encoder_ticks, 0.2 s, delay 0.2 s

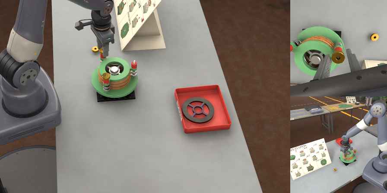R joints -17 28 108 0 44 -165, 404 105 945, 1 0 -100, -4 100 0, 38. Torso joints 541. Base. Camera -95 -1137 2277, 31 56 -77, 90 -44 5
1853,2368,3275,2042,2544,171,38,541,0,0,2048

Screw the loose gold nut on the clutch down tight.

1853,2369,3275,2042,2544,173,0,541,0,0,2048
